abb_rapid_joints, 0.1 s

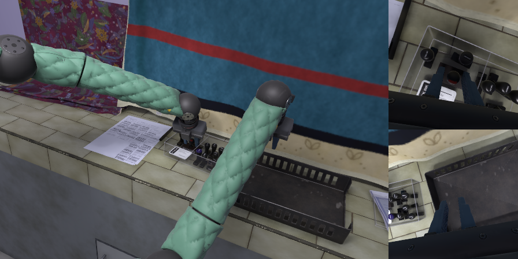R joints 49 10 10 86 3 -109 173, 962 -461 177, 44 -5 -90, -10 -99 0, 21. L joints 97 -7 -126 50 -86 54 65, 1043 -175 41, 44 3 -90, 7 -100 0, 33. Torso joints 665. Camera 95 -537 685, 81 30 -50, 40 -91 9
T_ROB_R: MoveAbsJ [48.9,10.4,10.4,85.9,2.9,-108.8,172.6], vmax, fine, tool0;
T_ROB_R: g_MoveTo 20.5;
T_ROB_L: MoveAbsJ [97.1,-6.6,-125.7,50.0,-85.5,53.9,65.4], vmax, fine, tool0;
T_ROB_L: g_MoveTo 32.7;
Set_torso [665.5];

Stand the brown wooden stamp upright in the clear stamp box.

T_ROB_R: MoveAbsJ [48.9,10.4,10.4,85.9,2.9,-108.9,172.6], vmax, fine, tool0;
T_ROB_L: g_MoveTo 32.6;
